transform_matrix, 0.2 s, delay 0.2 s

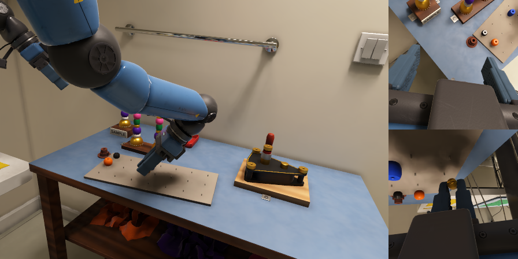R 411 -219 58, -35 54 -77, -84 -54 0, 13. L 464 120 230, 45 -45 -77, -70 -71 0, 94. Camera -67 -547 399, 86 35 -36, 41 -91 10
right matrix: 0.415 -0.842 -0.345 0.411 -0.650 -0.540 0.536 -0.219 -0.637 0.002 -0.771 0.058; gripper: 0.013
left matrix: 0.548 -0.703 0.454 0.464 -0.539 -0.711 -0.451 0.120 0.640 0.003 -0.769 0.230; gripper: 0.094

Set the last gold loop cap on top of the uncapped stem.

right matrix: 0.584 -0.760 -0.284 0.439 -0.685 -0.649 0.330 -0.190 -0.436 0.002 -0.900 0.088; gripper: 0.000
left matrix: 0.548 -0.703 0.454 0.464 -0.538 -0.711 -0.452 0.120 0.640 0.003 -0.768 0.230
